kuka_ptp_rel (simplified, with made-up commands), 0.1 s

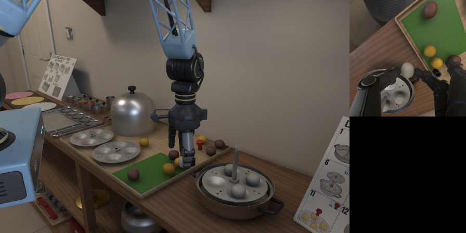R joints 11 33 25 127 -32 26 -37, 561 92 928, 0 0 -100, 24 97 0, 31, tips 0 -29 176, 30 101 173, 0 25 178, -30 100 174. Torso joints 566. Camera 260 -597 1328, 34 88 -34, 93 -37 -1

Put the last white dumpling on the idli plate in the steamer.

PTP_REL {A1 2.20, A2 0.57, A3 0.30, A4 -1.47, A5 0.25, A6 0.99, A7 -2.54}
GRIP(15.9)
